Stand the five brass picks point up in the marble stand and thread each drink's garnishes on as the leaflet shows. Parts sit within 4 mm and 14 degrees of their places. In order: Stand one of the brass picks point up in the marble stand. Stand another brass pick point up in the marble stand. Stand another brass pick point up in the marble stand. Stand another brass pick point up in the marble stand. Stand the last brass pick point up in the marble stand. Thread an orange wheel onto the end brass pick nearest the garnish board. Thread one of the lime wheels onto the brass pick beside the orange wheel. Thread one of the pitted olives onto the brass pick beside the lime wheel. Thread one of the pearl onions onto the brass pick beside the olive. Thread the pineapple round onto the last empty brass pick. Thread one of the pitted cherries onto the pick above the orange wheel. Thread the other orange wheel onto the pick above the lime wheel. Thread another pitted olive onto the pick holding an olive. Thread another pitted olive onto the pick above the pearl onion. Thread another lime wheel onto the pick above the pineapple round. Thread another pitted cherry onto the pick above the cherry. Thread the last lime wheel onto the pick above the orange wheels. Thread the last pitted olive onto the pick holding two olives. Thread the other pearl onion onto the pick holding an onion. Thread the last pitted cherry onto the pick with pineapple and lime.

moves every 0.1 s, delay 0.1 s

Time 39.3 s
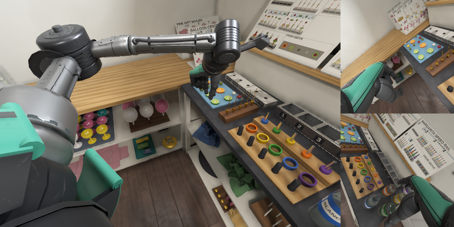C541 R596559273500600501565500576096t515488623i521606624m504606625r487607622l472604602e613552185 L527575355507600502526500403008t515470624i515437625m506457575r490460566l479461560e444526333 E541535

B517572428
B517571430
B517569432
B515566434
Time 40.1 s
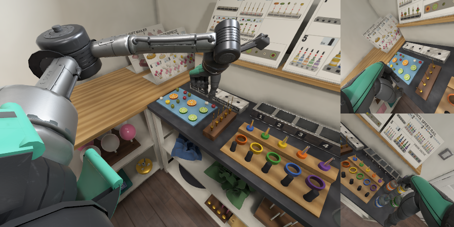C541 R596559273500600501565500576096t515488623i521606624m504606625r487607622l472604602e613552185 L527575355507600502526500403008t515470624i515437625m506457575r490460566l479461560e444526333 E541535

B511550450
B510546454
B508542458
B507538463
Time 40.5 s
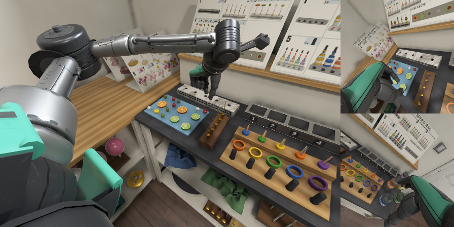C541 R596559273500600501565500576096t515488623i521606624m504606625r487607622l472604602e613552185 L526575355507600502526500403008t515470624i515437625m506457575r490460566l479461560e444526332 E541535

B507533468
B506529472
B505524476
B503519481
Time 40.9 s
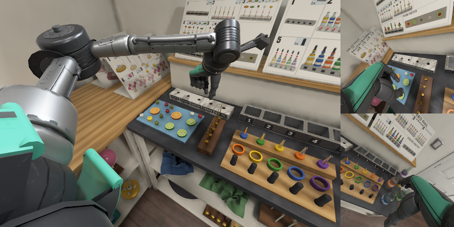C542 R596560273500600501565500576096t515488623i521606624m504606625r487607622l472604602e613552185 L526575355507600502526500403008t515470624i515437625m506457575r490460566l479461560e444526332 E541535

B502513487
B501508492
hold
hold
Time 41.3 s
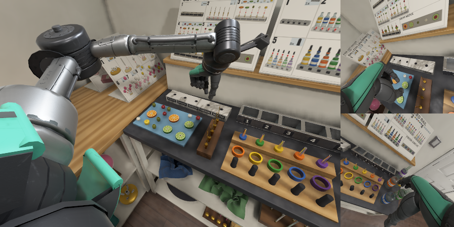C541 R596559273500600501565500576096t515488623i521606624m504606625r487607622l472604602e613552185 L527575355507600502526500403008t515470624i515437625m506457575r490460566l479461560e444526333 E541535

hold
L505504503
L510510507500499500500
L517518512500498500500
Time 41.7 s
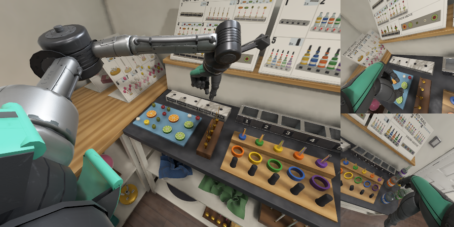C541 R596559273500600501565500576096t515488623i521606624m504606625r487607622l472604602e613552185 L528577357507600502526500403008t515470624i515437625m506457575r490460566l479461560e446526333 E541535

L523523515500498500500
L526525517500498500500
L526524516500498500500
L520519513501498499500
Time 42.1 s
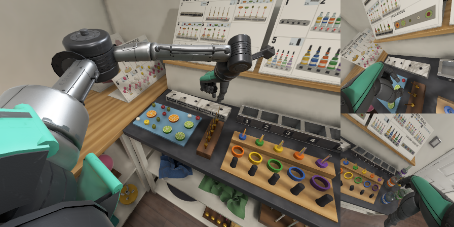C541 R596560273500600501565500576096t515488623i521606624m504606625r487607622l472604602e613552185 L538587363506600501529500404008t515470624i515437625m506457575r490460566l479461560e457530334 E541535

L513513509e516503500
L506506505
hold
L500499500500499500500
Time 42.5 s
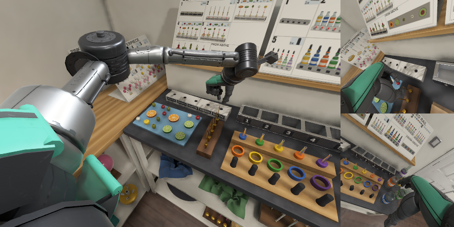C541 R596559273500600501565500576096t515488623i521606624m504606625r487607622l472604602e613552185 L542590365507600502530500405008t515470624i515437625m506457575r490460566l479461560e461530334 E541535

hold
hold
L498511499
L497522499
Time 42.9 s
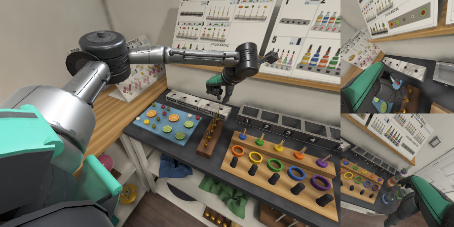C541 R596559273500600501565500576096t515488623i521606624m504606625r487607622l472604602e613552185 L542591365507600502531500405008t515470624i515437625m506457575r490460566l479461560e461531334 E541535

L497531500
L499535501
L500538500e505513500
L501538500e506512499
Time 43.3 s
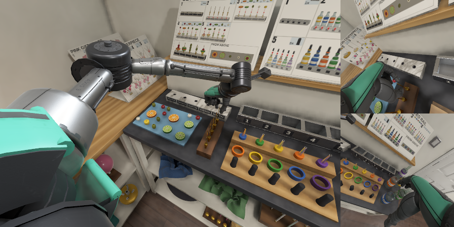C541 R596559273500600501565500576096t515488623i521606624m504606625r487607622l472604602e613552185 L541606365506600502531500405008t515470624i515437625m506457575r490460566l479461560e462537334 E541535

L501531500
L499523500t500498500i500502500
L499515499t500496500i501504500
L500508500t500496500
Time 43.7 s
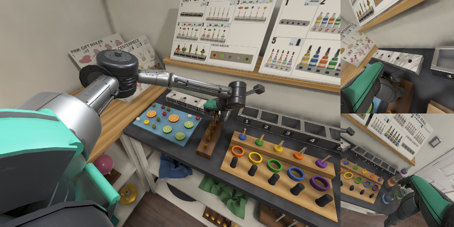C541 R596560273500600501565500576096t515488623i521606624m504606625r487607622l472604602e613552185 L541617365506600502531500405005t515468624i516439625m506457574r490460566l479461560e464541334 E541535

Lt500496500i500504500
Lt500496500i500504500
Lt500499500i500501500
Lt501496498i501505498m500500497r500500498l500500498
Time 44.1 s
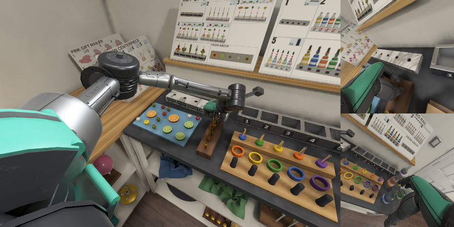C541 R596560273500600501565500576096t515488623i521606624m504606625r487607622l472604602e613552185 L541617365507600502531500405002t515466625i516441626m506457574r490460566l479461560e465542334 E541535

Lr500500497l501500497
L500500500t500493498i501506498m500500497
L500498500m500500497r500500497l501500497
L500490499m500500497r500500497
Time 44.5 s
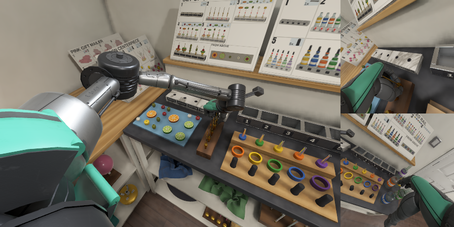C541 R596560273500600501565500576096t515488623i521606624m504606625r487607622l472604602e613552185 L541617365507600502531500405001t515465624i516442625m506456571r490460563l479461557e465542334 E541535

L499479500m500500497
L498471502m500500497r500499498l500499499
L494469504e491485501
L486477512e485487501
